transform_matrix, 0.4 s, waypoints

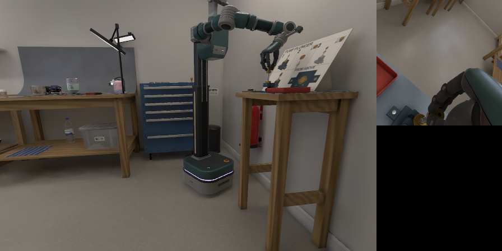R 597 -102 991, 1 0 -100, -36 -93 0, 6, tips 18 36 123, 24 51 124, 7 62 126, -9 41 57, -21 40 52. Base. Camera 1121 -1038 884, -79 58 -20, 59 80 -2
matrix: 0.934 -0.356 0.010 0.597 -0.356 -0.935 0.001 -0.102 0.009 -0.005 -1.000 0.991; gripper: 0.006; thumb: 0.018 0.036 0.123; index: 0.024 0.051 0.124; middle: 0.007 0.062 0.126; ring: -0.009 0.041 0.057; little: -0.021 0.040 0.052
base: 0.000 0.000 0.000

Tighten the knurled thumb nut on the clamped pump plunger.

matrix: 0.307 -0.952 0.008 0.594 -0.952 -0.306 0.007 -0.100 -0.004 -0.010 -1.000 0.992; gripper: 0.000; thumb: 0.013 0.048 0.119; index: 0.022 0.048 0.122; middle: 0.006 0.050 0.120; ring: -0.010 0.042 0.057; little: -0.021 0.042 0.051
base: 0.000 0.000 -0.001
